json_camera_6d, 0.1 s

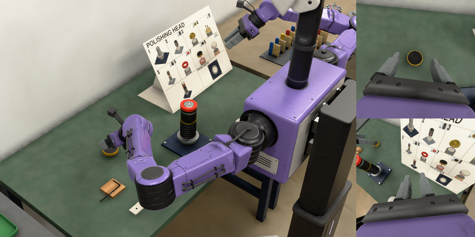R 194 -291 1876, -71 56 42, -3 -63 78, 25. L -223 75 1695, -47 20 86, 76 -40 51, 80. Base. Camera 1215, 1 -78 -63
{"right": {"position": [0.194, -0.291, 1.876], "rotation": [-0.700, -0.539, -0.469, -0.034, -0.631, 0.775], "gripper": 0.025}, "left": {"position": [-0.223, 0.075, 1.695], "rotation": [-0.448, -0.893, -0.035, 0.759, -0.401, 0.513], "gripper": 0.080}, "base": [0.000, 0.000, 0.000]}

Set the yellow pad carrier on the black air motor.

{"right": {"position": [0.194, -0.291, 1.876], "rotation": [-0.700, -0.539, -0.469, -0.034, -0.631, 0.775], "gripper": 0.025}, "left": {"position": [-0.226, 0.081, 1.707], "rotation": [-0.448, -0.894, -0.034, 0.759, -0.400, 0.514], "gripper": 0.080}, "base": [0.000, 0.000, 0.000]}
